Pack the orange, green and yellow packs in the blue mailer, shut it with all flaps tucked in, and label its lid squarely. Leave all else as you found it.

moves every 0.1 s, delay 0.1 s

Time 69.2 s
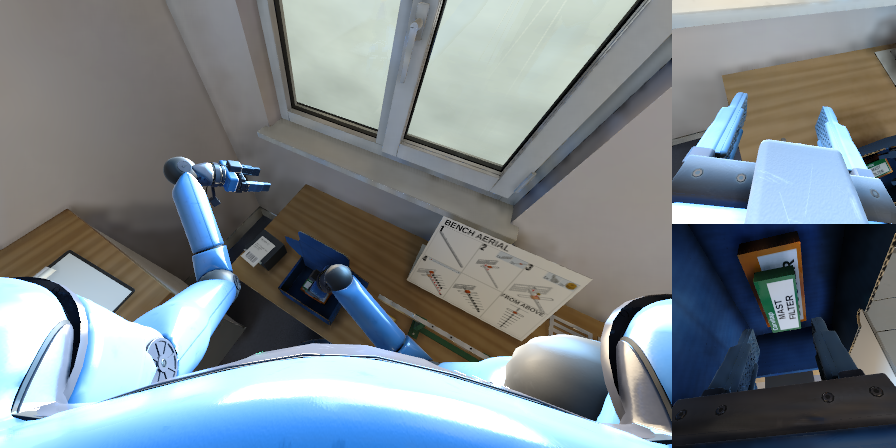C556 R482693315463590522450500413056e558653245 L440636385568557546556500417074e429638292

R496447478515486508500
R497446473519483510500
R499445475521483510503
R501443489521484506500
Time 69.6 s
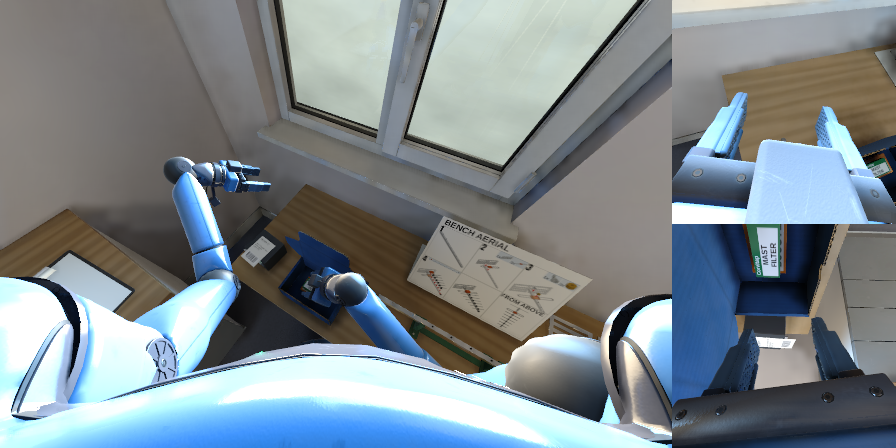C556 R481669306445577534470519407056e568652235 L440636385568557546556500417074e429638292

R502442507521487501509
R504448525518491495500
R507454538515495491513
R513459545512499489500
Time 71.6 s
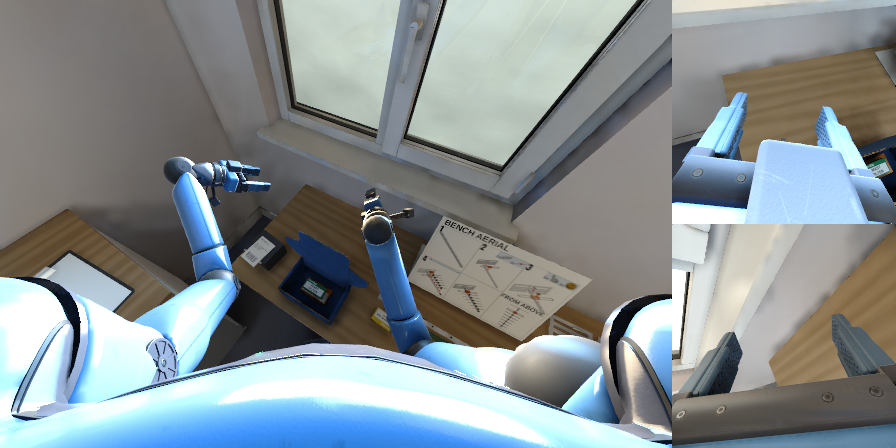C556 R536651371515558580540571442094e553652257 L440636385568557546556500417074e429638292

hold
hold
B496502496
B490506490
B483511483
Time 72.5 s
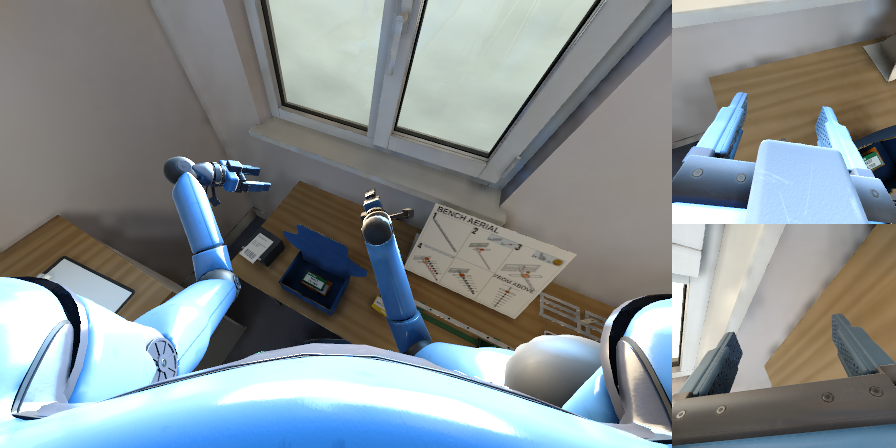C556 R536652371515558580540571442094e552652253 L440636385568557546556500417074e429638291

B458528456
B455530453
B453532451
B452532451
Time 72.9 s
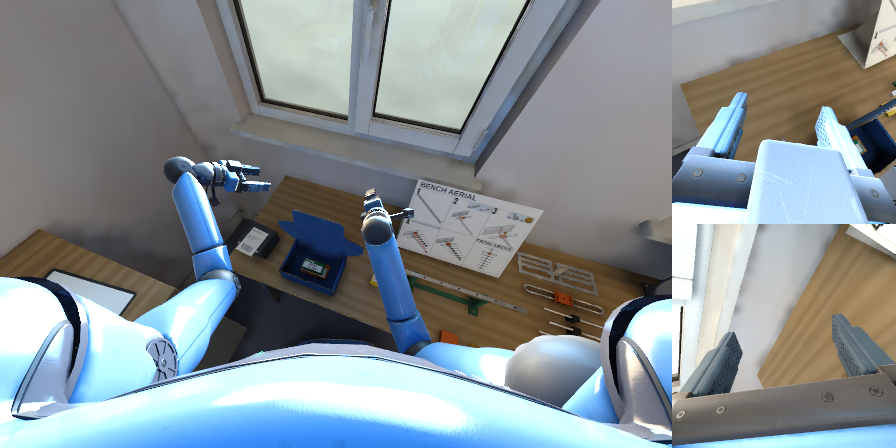C556 R536652371515558580540571442094e551652253 L440636385568557546556500417074e428638291

B453532451
B454531452
B456530454
B460527457
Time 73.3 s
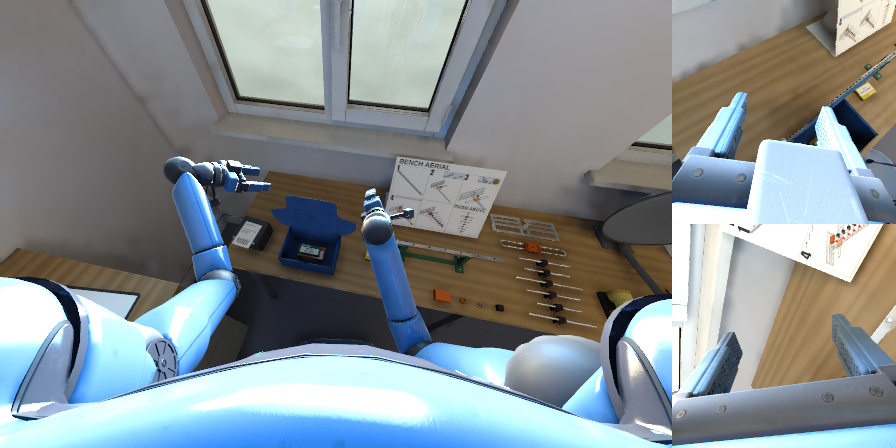C556 R536652371515557580540571442094e552652254 L440636385568557546556500417074e429638291

B463525461
R500500501 B468521467
B473517473
B480513479
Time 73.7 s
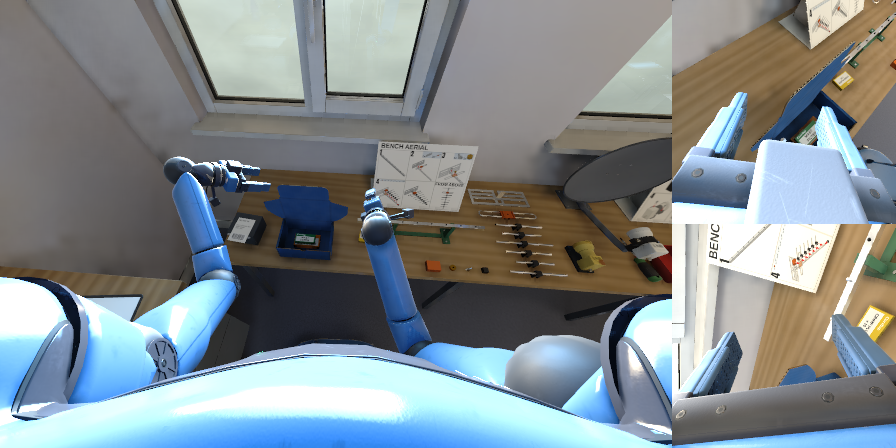C556 R536651371515557581541571442094e553652255 L440636385568557546556500417074e429638292

B486509486
B493504493
hold
hold
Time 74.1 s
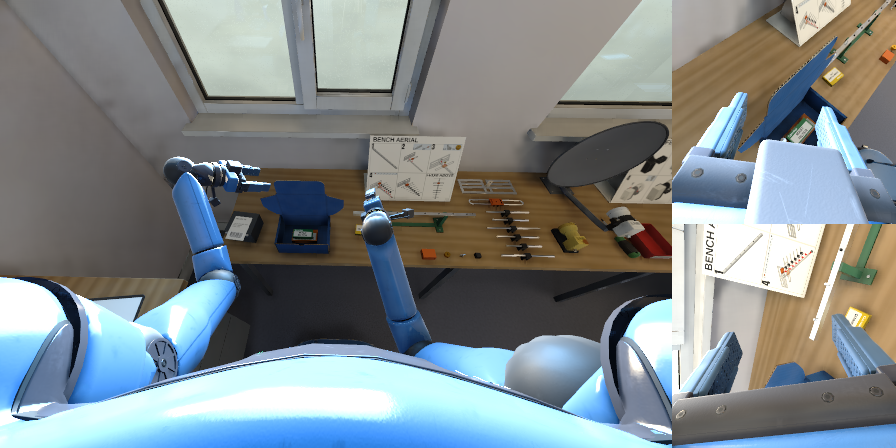C556 R536651371515557581541571442094e553652257 L440636385568557546556500417074e430638293

hold
hold
hold
R498508501499496495500
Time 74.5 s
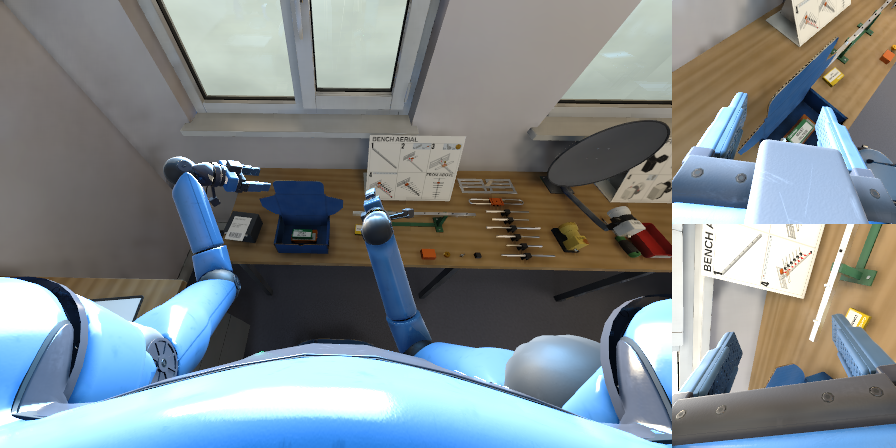C556 R536652371515558580540571442094e553652256 L440636385568557546556500417074e429638292

R498518504497491490500
R497528506495486485500
R496535507494482481500
R495539507494480479500
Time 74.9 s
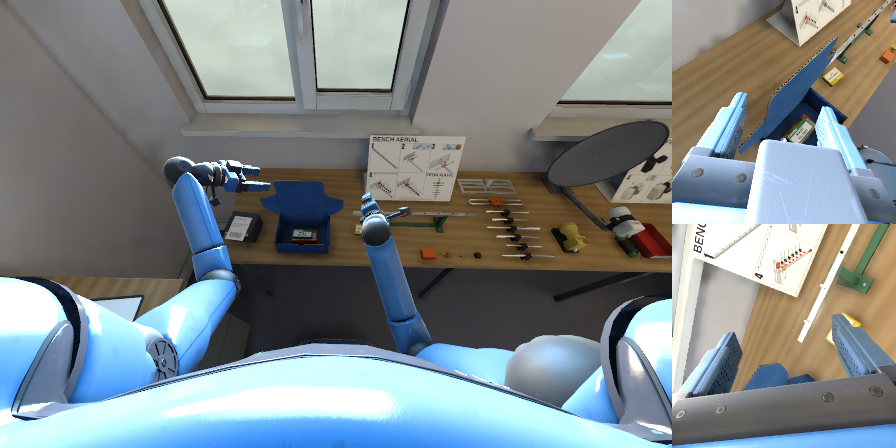C556 R535661373513559580561558447094e553652255 L440636385568557546556500417074e429638292

R495540506494479478500
R495540506493479479500
R495540506492480479500
R495538506491481480500
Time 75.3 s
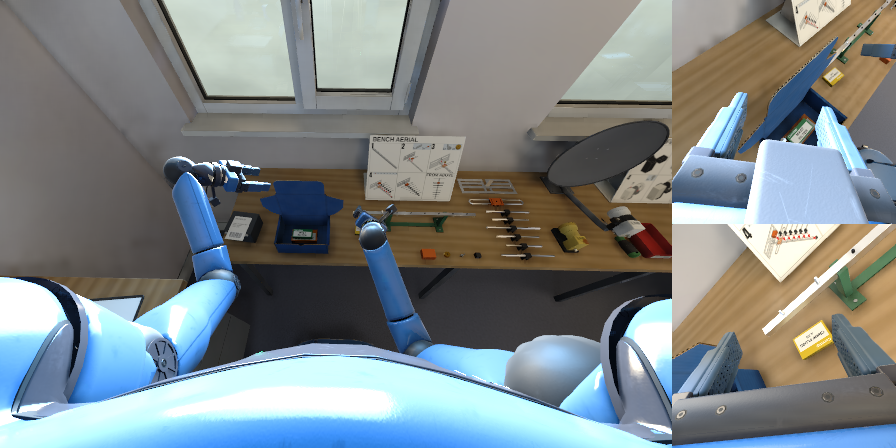C556 R533679376508564577590529467094e553652257 L440636385568557546556500417074e429638292

R496535504491482482500
R497527503492486487500
R499518501494491491500
R500508501497496496500
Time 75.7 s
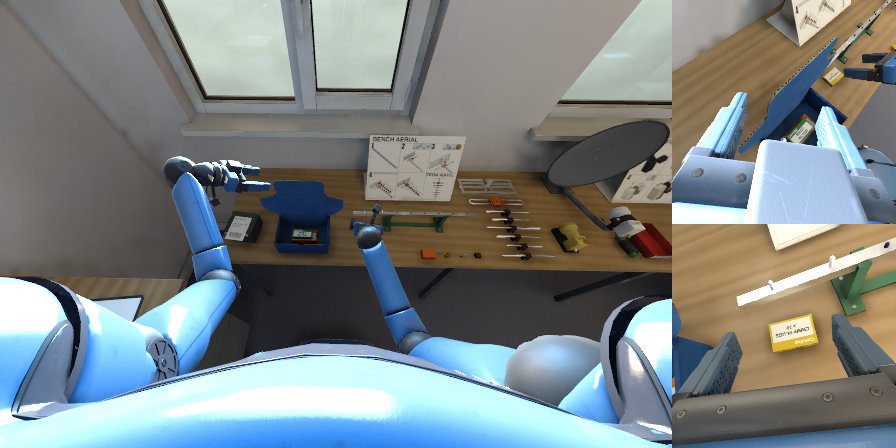C556 R531693378507571570599503488094e552652261 L440636385568557546556500417074e429638292

R500502500499499499500
hold
hold
R501508504
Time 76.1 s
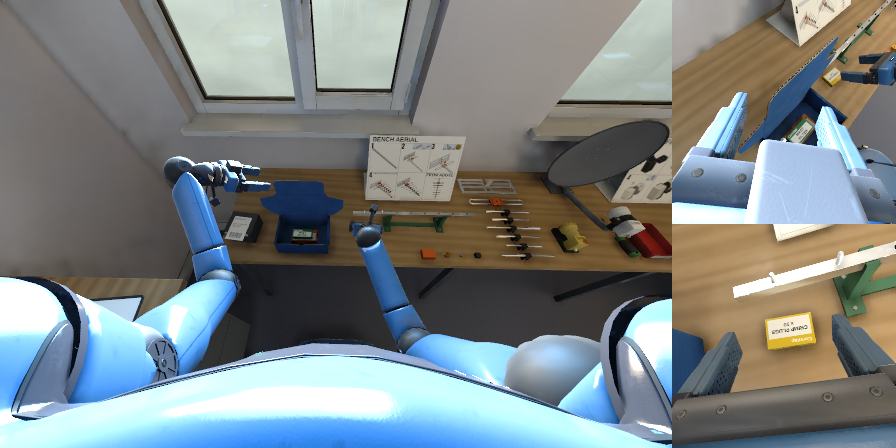C556 R531694378507572569600500490094e552651262 L440636385568557546556500417074e429638292

R502518510
R503525516
R503529518
R502529514
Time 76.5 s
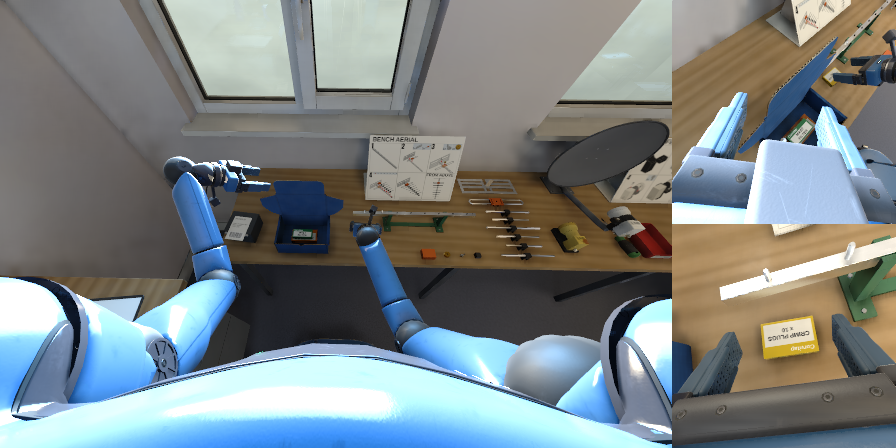C556 R532705385507572569599500490094e550650268 L440636385568557546556500417074e429638292

R502525508
R501519503
R500514501
R500508500
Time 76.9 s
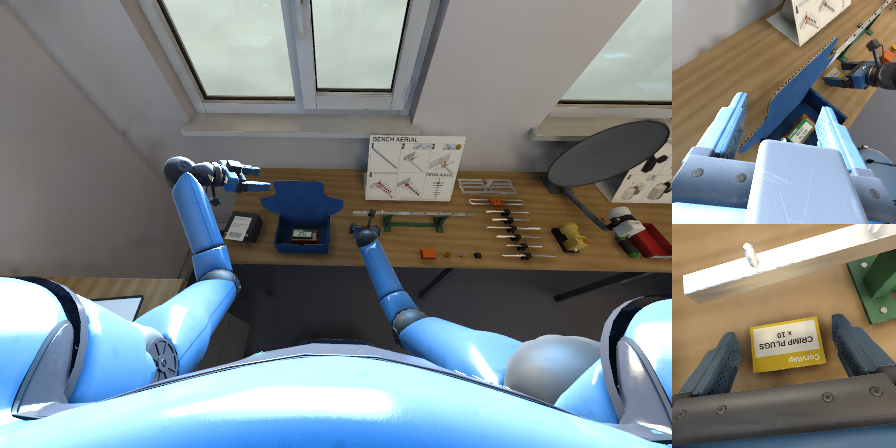C556 R532714387507572569599500490094e549648273 L440636385568557546556500417074e429638292

hold
hold
R500500500500500500460
R500500500500500500460
R500499500500500500460
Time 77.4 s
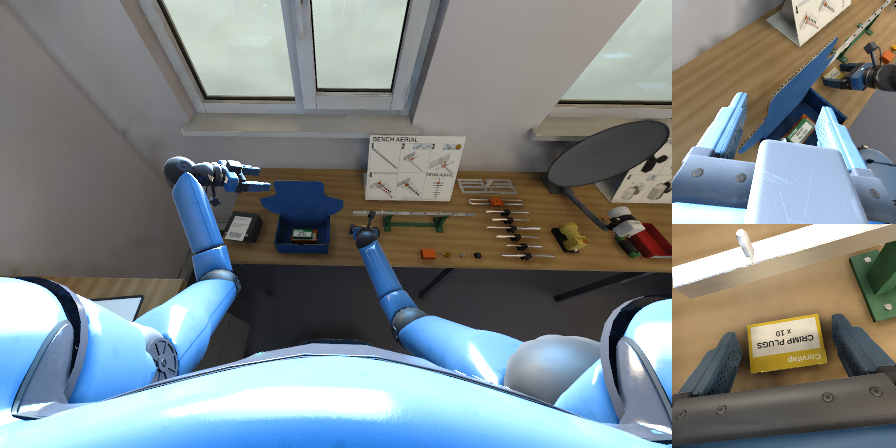C556 R532715387507572569599500490086e549648273 L440636385568557546556500417074e429638292

R500499500500500500460
R500500500500500500460
R500500500500500500490
R500499499500500500490
R500499499500500500490
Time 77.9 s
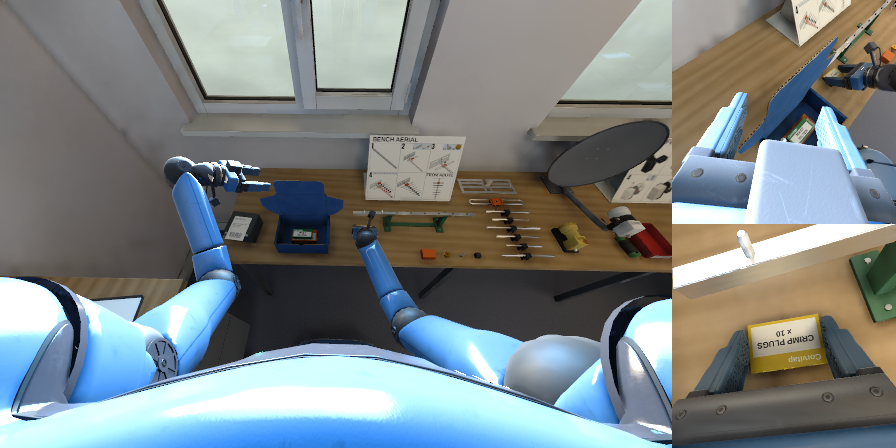C556 R532715387507572569599500490074e549648273 L440636385568557546556500417074e429638292

R500500500
hold
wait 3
R500488498
R499474495
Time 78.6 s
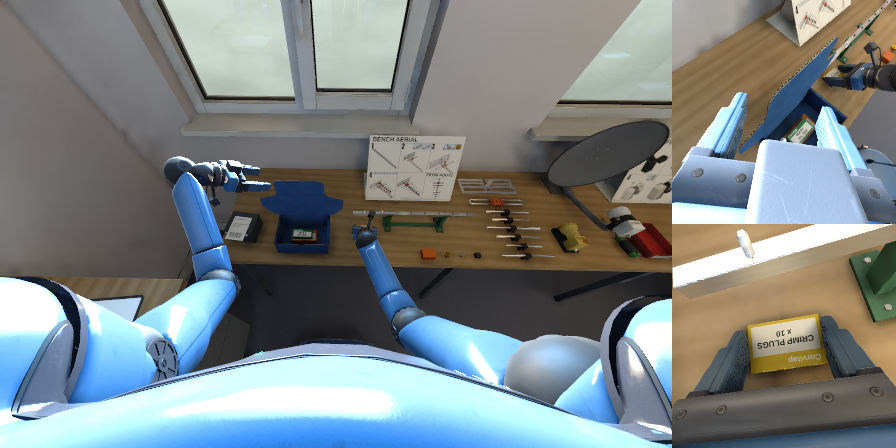C556 R532713387507572569599500490074e550649272 L440636385568557546556500417074e429638292

R497462487
R492455481
R475459483501498500500
R456467489501497500500
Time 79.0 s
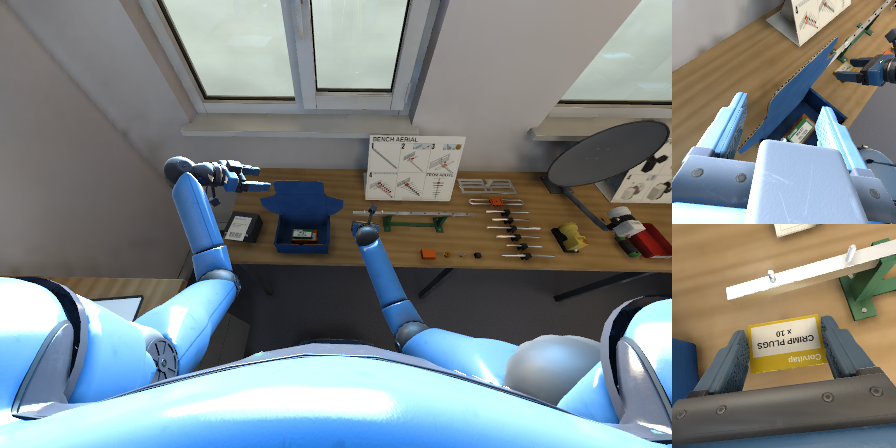C556 R527695380506572570600500491074e550651264 L440636385568557546556500417074e429638292

R445477495501497500500
R440484500500497501500
R438489501500497501500
R438492499500497500500
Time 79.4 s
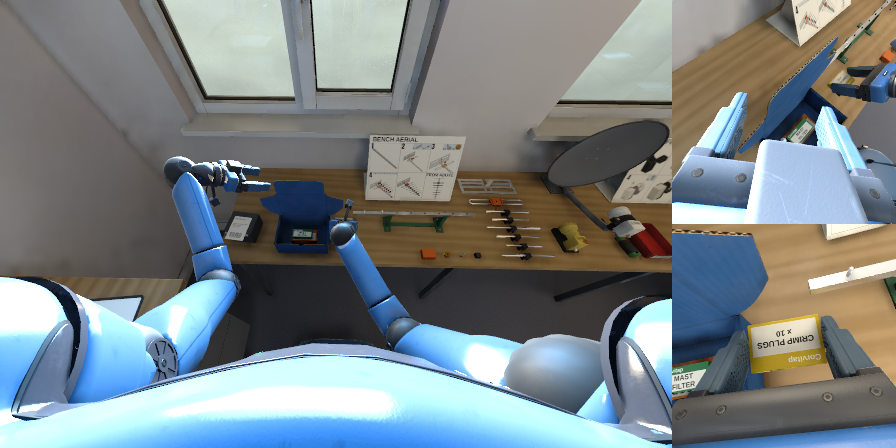C556 R502687378503571570600500495074e542649269 L440636385568557546556500417074e429638292

R438496499500497500500
R439499499499497500500
R444502499
R452505499499498501500
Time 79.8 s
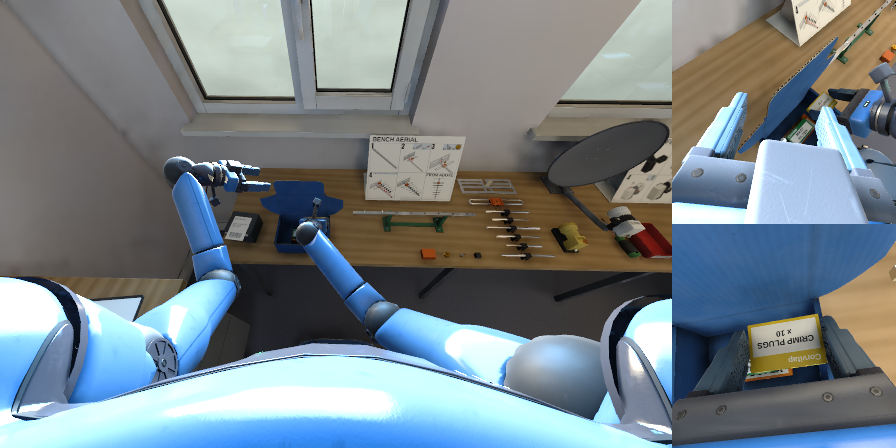C556 R476687378501571570600500499074e528642277 L440636385568557546556500417074e429638292

R469511499
R486515499
R496510499
R499503499500499500500
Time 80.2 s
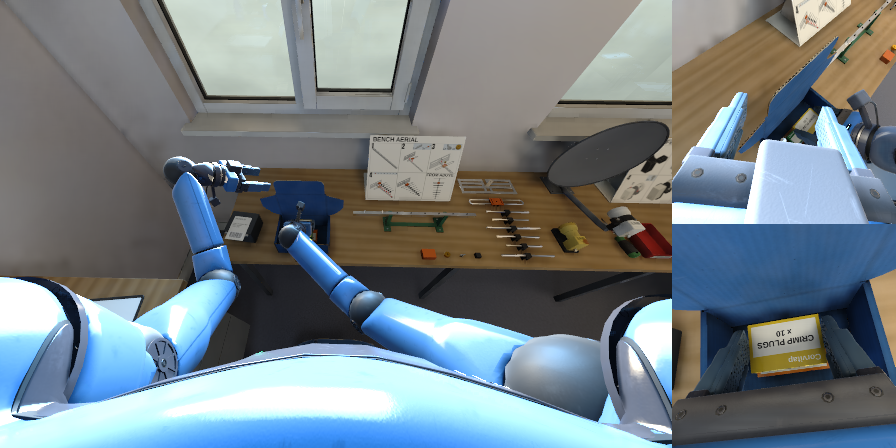C556 R467692377500572570600500500074e523638280 L440636385568557546556500417074e429638292

hold
hold
R501509499
R501518498500501500500
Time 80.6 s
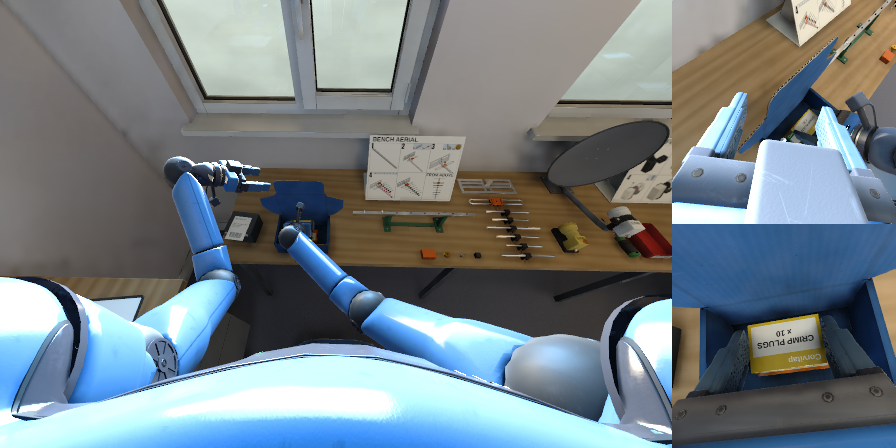C556 R467694377499572569600500501074e523638280 L440636385568557546556500417074e429638292

R501521498
R500520499
R500517500
R500512499500500500517
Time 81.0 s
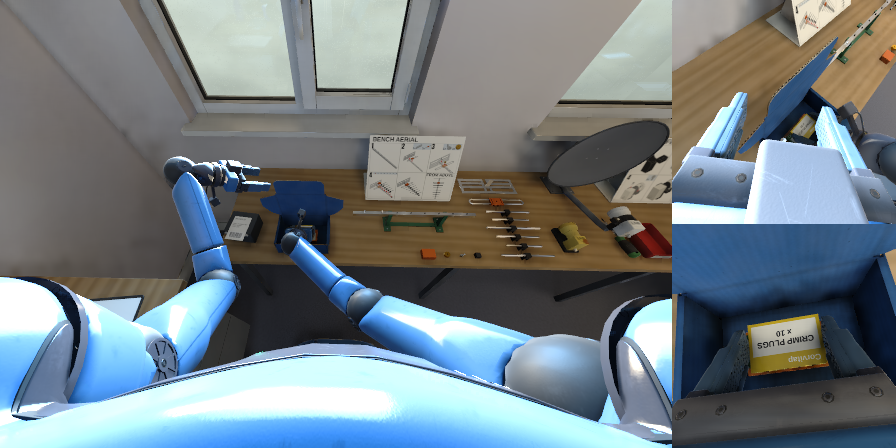C556 R467703377500572570600500500074e521637282 L440636385568557546556500417074e429638292

R500507499
hold
hold
hold
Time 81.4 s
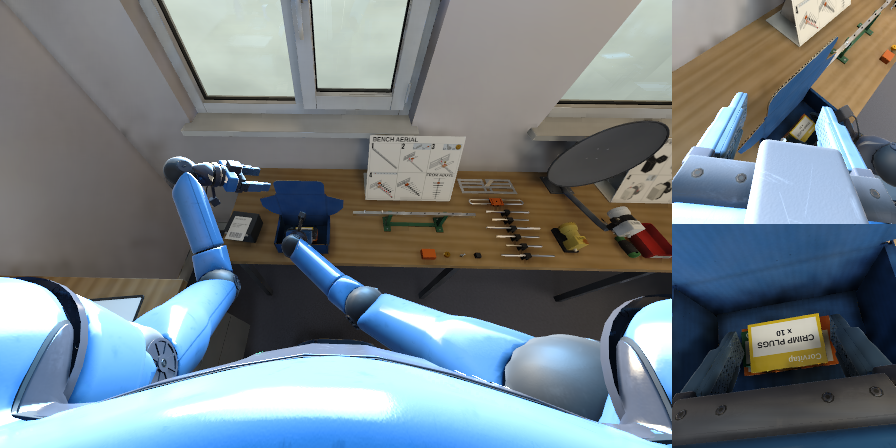C556 R467704377500572570600500500091e520636282 L440636385568557546556500417074e429638292

hold
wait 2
R500488501 L494509502500505503496
R500476501500501500500 L488520505500510506475
R502464501499502501500 L480530508500515510500
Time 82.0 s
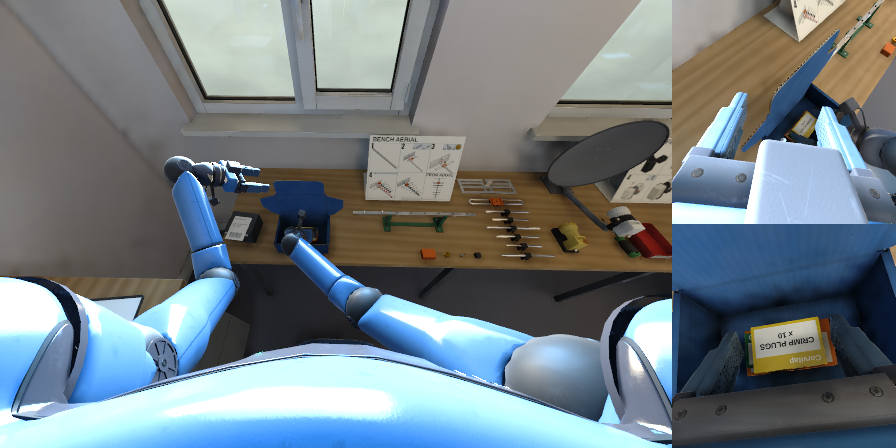C556 R467699377500572570600500499091e521637281 L437641386569560541550502413074e428636295

R505459500498504503500 L474539510500519515466
R513464501495511510500 L472541510498520519500
R521475501491518516500 L473540509496519521500
R524480500489520518500 L480538508494518521500
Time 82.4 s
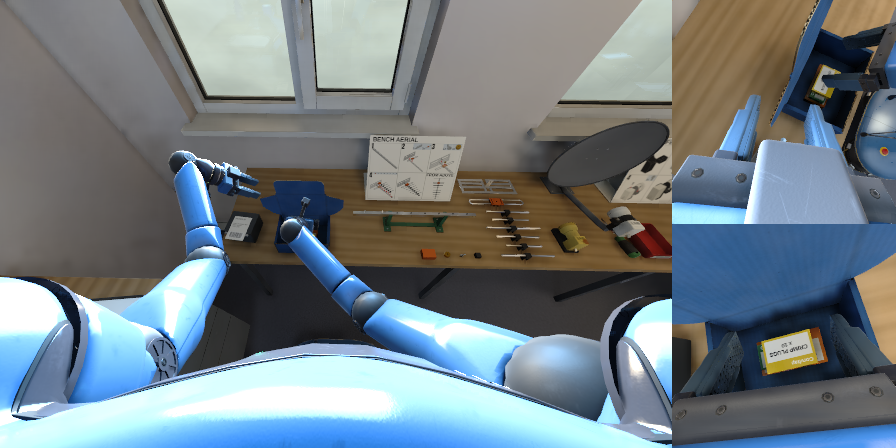C556 R472684377500577564598514483091e526640280 L426658390560578519521508403040e423625307

R525482499489521519494 L487535508493516520500
R526482498488521519500 L493526505494512516500
R527481497488520519480 L497517501495508512500
R528478495487520519500 L499508500497504507500
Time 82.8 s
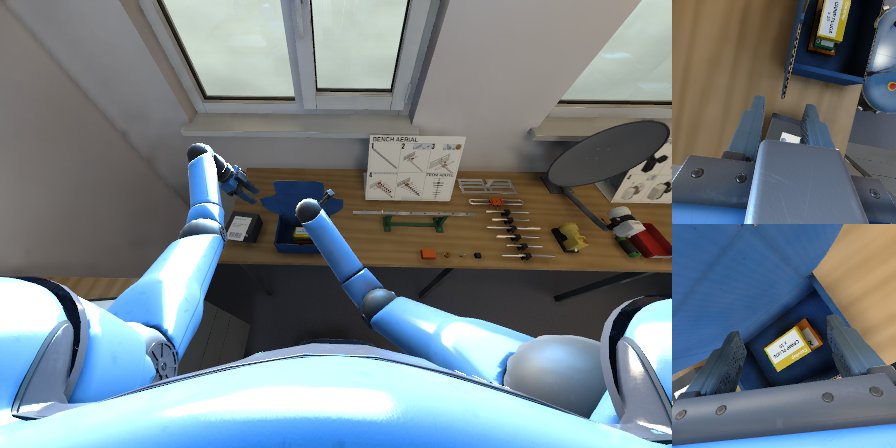C556 R483676376494587550580534451071e531641282 L422671392543590501500501400040e424614316

R530476495487520519486
R532476501486519518500
R533478507485519517488 L500500500
R533480515484520517500
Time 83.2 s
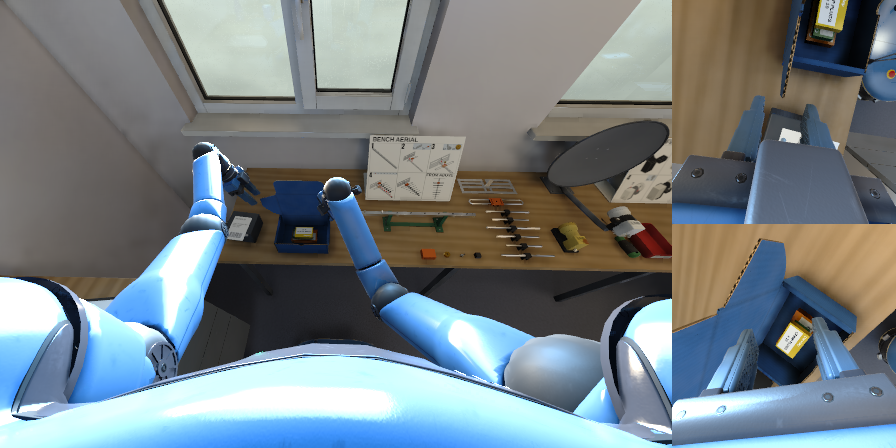C556 R497666377481592534552539424045e538640289 L422671392541591500499500400040e425613317

R534483521483520516495
R531490525482519515500
R526499525481518513500
R517511521481517511500
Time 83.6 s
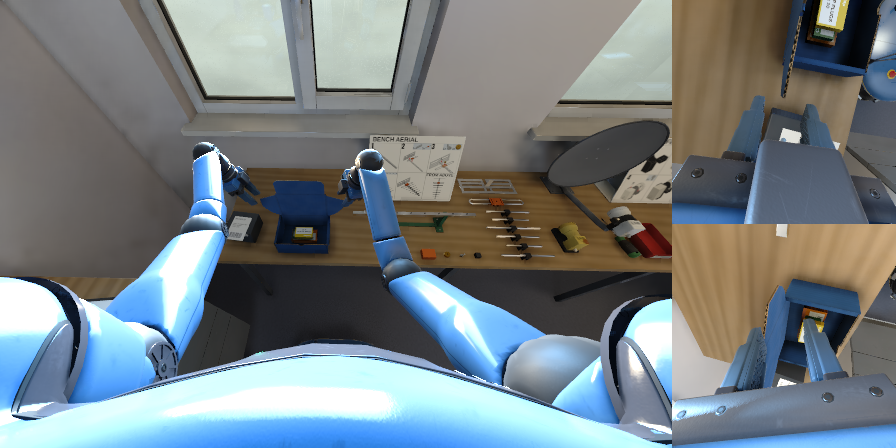C556 R509662387468593516519522404040e545631303 L422671392541591500499500400040e425614317

R509520515481515509500
R503522509485511507500
R500517504491507504500
R500510500496504501500
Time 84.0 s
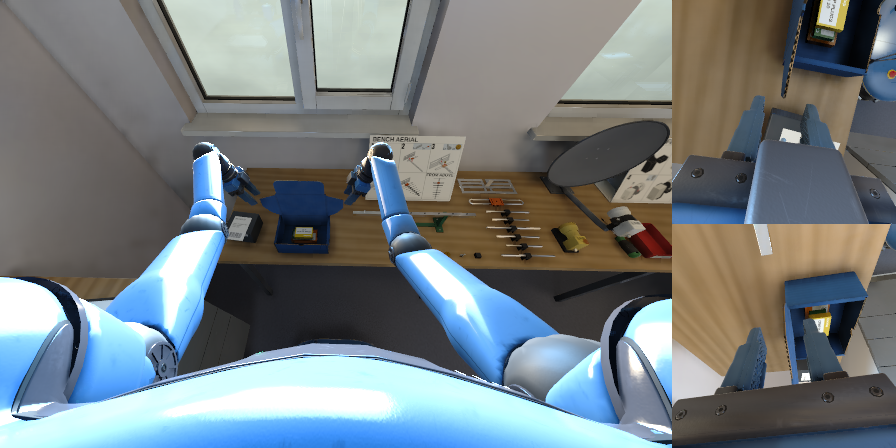C556 R512670392459591500500501400040e547622312 L422671392541591500499500400040e425614317

R500502499499501500500
R500500499
hold
R498501500 L502500500
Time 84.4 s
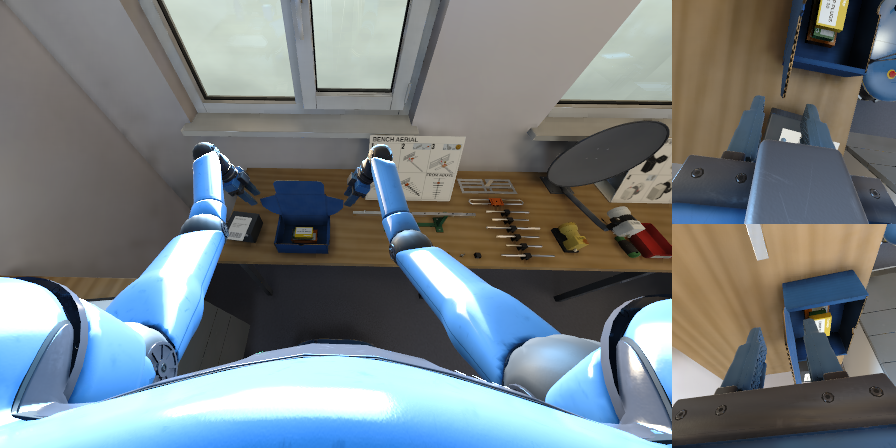C556 R512671392459591500499499400040e547622313 L422671392541591500499500400040e425614317

R491503500500500498500 L510503500501500502500
R483506500500500495500 L518506499501500505500
R478506499501500493500 L522507498500500506500
R477506499501500493500 L524506499500500506500
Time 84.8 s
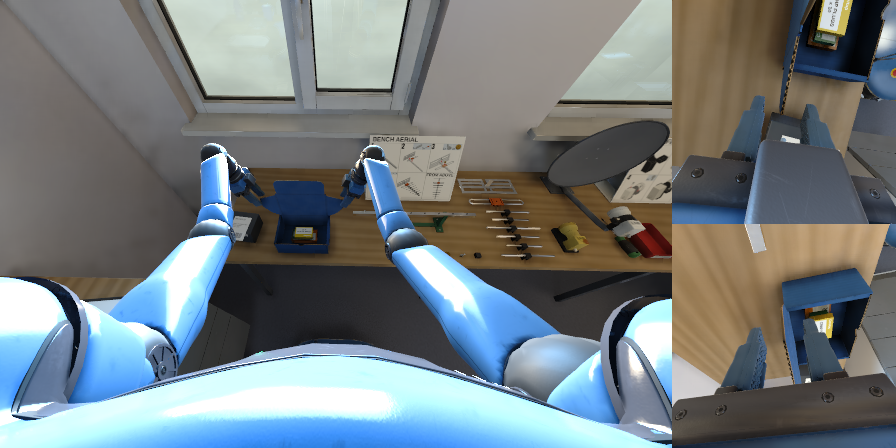C556 R505673392465594500499500400040e543620313 L428673392535594500499500400040e430618315

R479506500500501494500 L521506499500500506500
R483504501500501495500 L517505499500500506500
R491501500 L510502500
R497500500
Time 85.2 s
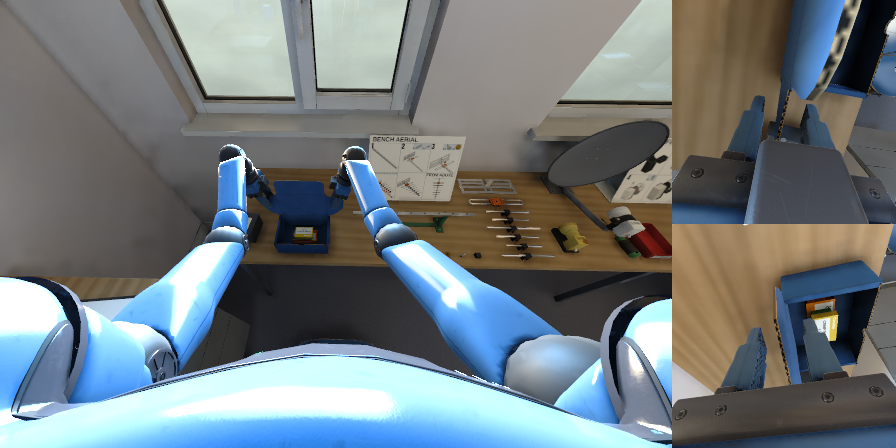C556 R498675392472596501499500400040e537617314 L436675392528596500499500400040e436622314

hold
R500500500500500500460 L500500500500500500460
hold
hold
hold
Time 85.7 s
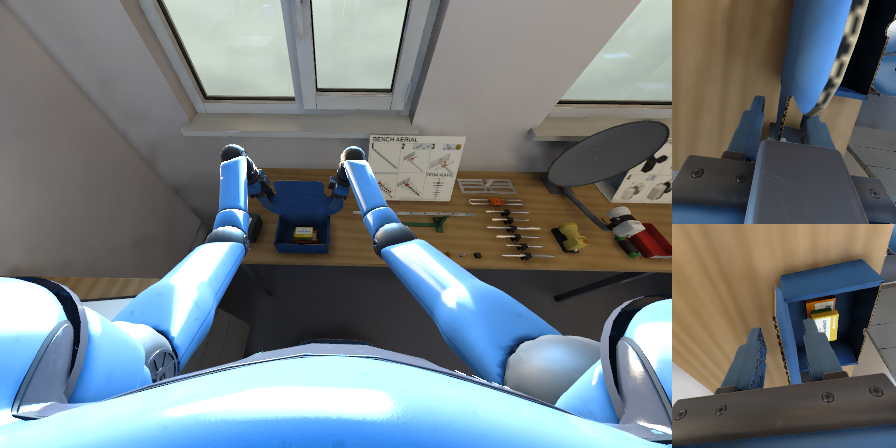C556 R498676392472596501499500400037e537617315 L436675392528596500499500400040e436621314

hold
L500499499
hold
hold
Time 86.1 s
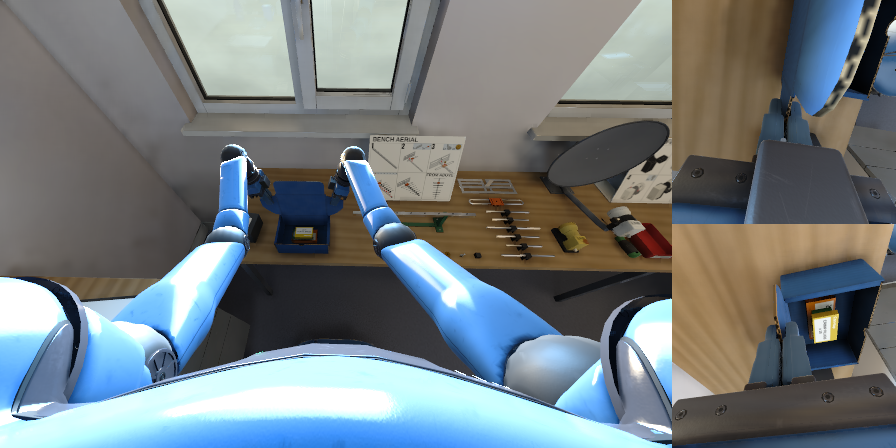C556 R498676392472596501499500400007e537617315 L436675392528596500499500400006e436622314

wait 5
L501499500
hold
hold
R500499498500505499500 L501499498500494500500
R500498496500511499500 L501499496500489500500
R499499495500515499500 L501499495500485500500
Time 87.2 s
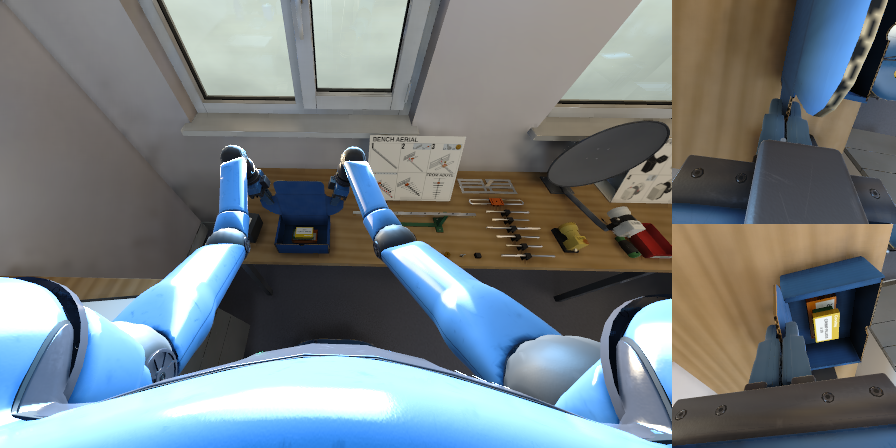C556 R498675391472596503491500400007e537619312 L436675391528596502508500400006e436624311

R499499495500517499500 L501499495500483500500
R499499495500518499500 L501499495500482500500
R498500495500518499500 L501499495500482500500
R498500496499518499500 L501500496500482500500
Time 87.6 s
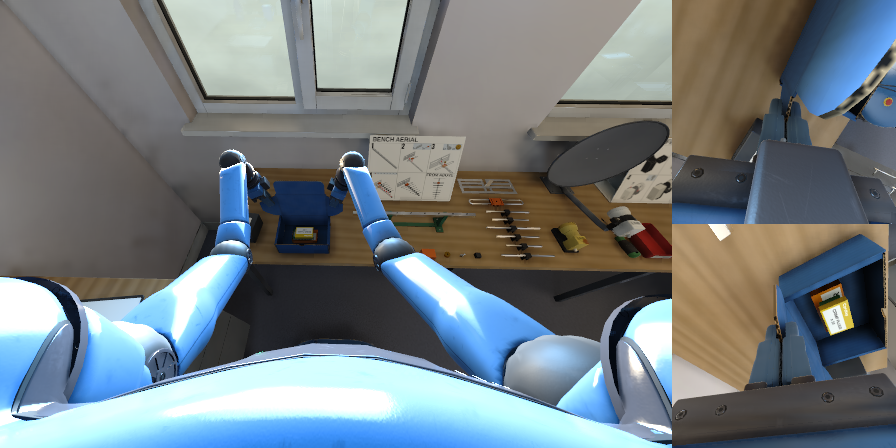C556 R498675389474596510465501406007e537625307 L436675389526596510534500406006e437629306

R498500496499518500500 L502499496500482500500
R498499496500518500500 L503499496500482500500
R498499495500518500500 L503499496500482500500
R497499496500518500500 L503499496500482500500
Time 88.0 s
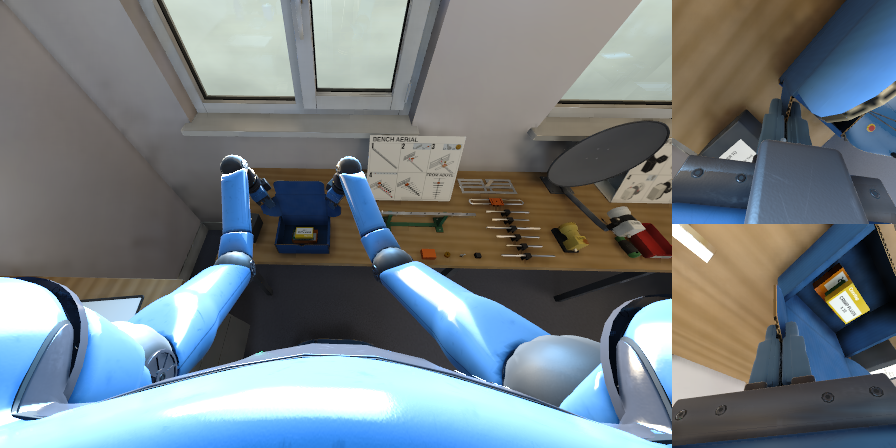C556 R497675387478596517441500420007e537629303 L437675388522596517558500419006e439634301

R497500497499518500500 L503500496500482500500
R496500497499517500500 L503500497500482500500
R496500497500517500500 L503500497500482500500
R496499497500518500500 L504499497500483500500
